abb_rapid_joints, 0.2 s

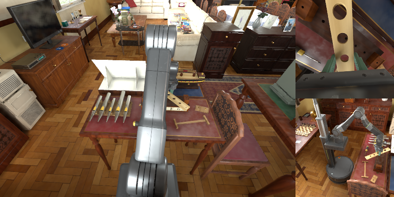R joints 8 53 72 -1 52 -47, 637 -150 159, 5 -1 -100, 63 -78 4, 49. Torso joints 509. Base. Head 0 43. Camera -85 0 796, 73 0 -68, 0 -100 0
MoveAbsJ [8.1,52.7,72.2,-0.6,52.1,-46.6], vmax, fine, tool0;
g_MoveTo 49.2;
Set_torso [509.2];
Set_base [0.0,0.0,0.0];
Set_head [0.0,43.0];

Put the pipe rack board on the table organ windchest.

MoveAbsJ [7.8,54.0,70.8,0.4,50.7,-63.4], vmax, fine, tool0;
g_MoveTo 39.6;
